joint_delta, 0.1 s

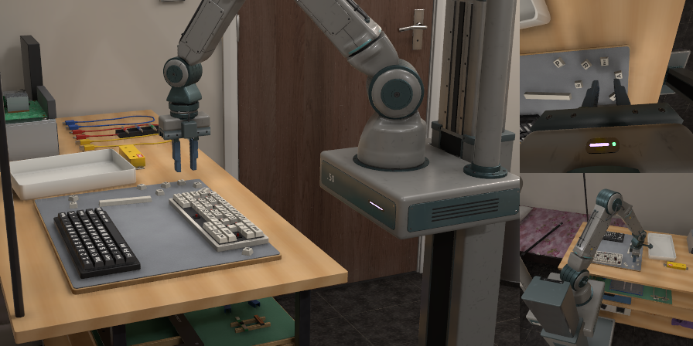R joints 27 36 -13 112 13 34 -138, 439 -285 69, 0 -1 -100, -100 0 0, 27. Torso joints 527. Base. Camera 987 1480 646, -37 -88 -31, -92 39 0

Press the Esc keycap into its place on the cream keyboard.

R534531510466498502475500 B500500500
